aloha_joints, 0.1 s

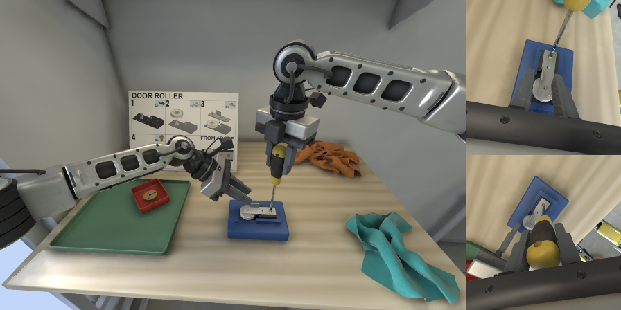R joints 99 41 -85 100 -82 100 -66, 444 -171 213, 0 -1 -100, -82 -58 1, 33. L joints 77 15 -89 73 -59 53 -62, 469 -106 100, -17 -75 -64, -98 21 0, 25. Torso joints 359. Base. Head -9 34. Camera 127 -14 470, 81 -13 -57, -16 -99 0
[1.343, 0.268, -1.549, 1.270, -1.023, 0.917, -1.075, 0.23, 1.722, 0.720, -1.478, 1.745, -1.431, 1.750, -1.144, 0.30, 0.359, 0.000, 0.000, 0.000, -0.164, 0.601]

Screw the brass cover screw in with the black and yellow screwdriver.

[1.343, 0.267, -1.549, 1.267, -1.022, 0.919, -1.076, 0.23, 1.721, 0.726, -1.489, 1.747, -1.427, 1.733, -0.651, 0.21, 0.358, 0.000, 0.000, 0.000, -0.161, 0.601]
